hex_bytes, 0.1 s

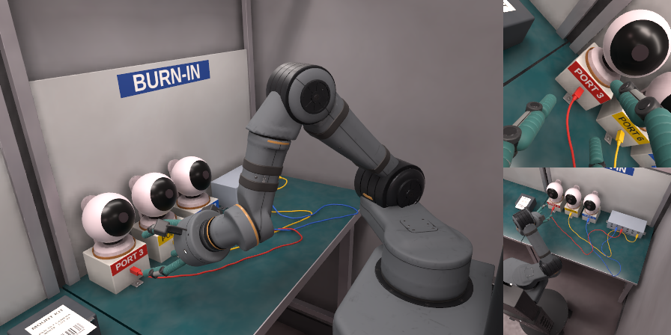R -234 469 712, -72 50 49, -42 -87 27, 80. Base. Camera 593, -2 36 93, 100 5 0

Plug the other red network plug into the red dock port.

8028097BA8058067F90FB800800800
